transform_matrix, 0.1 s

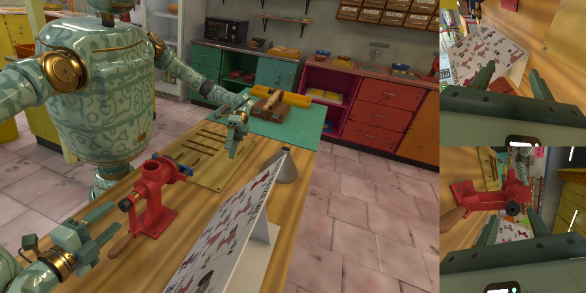R 320 -395 151, 13 99 0, -16 2 99, 55. L 494 23 147, 4 -82 -57, 14 57 -81, 66. Base. Camera 645 -735 622, -21 83 -51, 95 30 10
right matrix: -0.979 -0.158 0.125 0.320 0.123 0.022 0.992 -0.395 -0.160 0.987 -0.002 0.151; gripper: 0.055
left matrix: -0.989 0.139 0.040 0.494 0.047 0.567 -0.822 0.023 -0.137 -0.812 -0.568 0.147; gripper: 0.066
base: 0.000 0.000 0.000

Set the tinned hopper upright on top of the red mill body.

right matrix: -0.979 -0.160 0.125 0.319 0.123 0.023 0.992 -0.395 -0.162 0.987 -0.003 0.151
left matrix: -0.982 0.166 0.085 0.527 0.053 0.687 -0.724 0.051 -0.179 -0.707 -0.684 0.147
